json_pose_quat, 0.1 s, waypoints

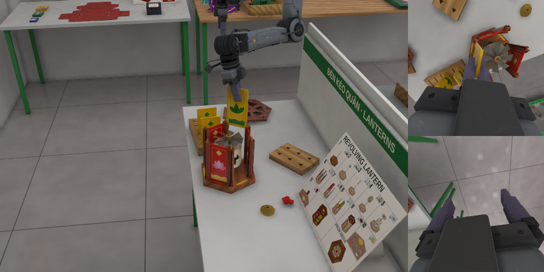R 260 -293 268, 0 0 -100, 0 -100 0, 94. L 326 625 314, -22 14 -97, 54 84 0, 8. Base. Camera 597 2077 1080, -8 -84 -54, -99 10 -2
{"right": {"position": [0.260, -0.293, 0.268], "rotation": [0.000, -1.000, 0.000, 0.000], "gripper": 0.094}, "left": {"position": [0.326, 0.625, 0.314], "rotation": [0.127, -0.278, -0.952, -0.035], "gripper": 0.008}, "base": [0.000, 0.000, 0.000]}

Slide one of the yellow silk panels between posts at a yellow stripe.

{"left": {"position": [0.327, 0.625, 0.273], "rotation": [0.126, -0.280, -0.951, -0.036], "gripper": 0.006}}
